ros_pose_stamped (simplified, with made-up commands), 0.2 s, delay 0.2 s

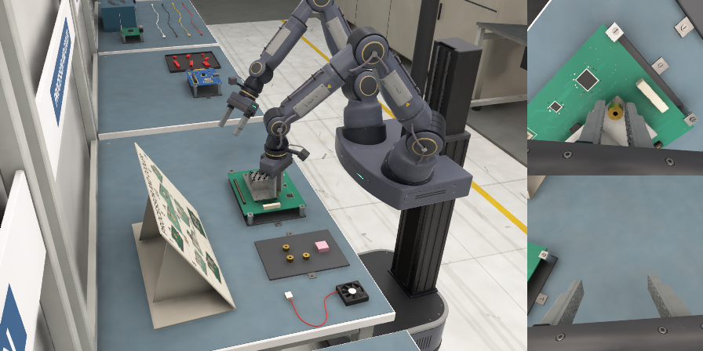R 544 -237 116, 60 22 -77, 34 -94 0, 78. L 500 121 68, 0 0 -100, 79 61 0, 24. Base. Camera 957 1341 908, -28 -81 -52, -95 32 0
right_pose: {position: {x: 0.5438, y: -0.2370, z: 0.1157}, orientation: {x: -0.926, y: -0.162, z: -0.336, w: 0.059}}
right_gripper: {position: 0.0777}
left_pose: {position: {x: 0.5000, y: 0.1212, z: 0.0678}, orientation: {x: -0.439, y: -0.899, z: 0.001, w: 0.002}}
left_gripper: {position: 0.0238}
base: {forward: 0.0000, left: 0.0000, turn_left: 0.000}

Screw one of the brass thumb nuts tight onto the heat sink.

right_pose: {position: {x: 0.5439, y: -0.2368, z: 0.1158}, orientation: {x: -0.926, y: -0.162, z: -0.336, w: 0.059}}
left_pose: {position: {x: 0.4997, y: 0.1213, z: 0.0681}, orientation: {x: -0.439, y: -0.899, z: 0.001, w: 0.002}}
left_gripper: {position: 0.0000}
base: {forward: -0.0001, left: 0.0001, turn_left: 0.000}
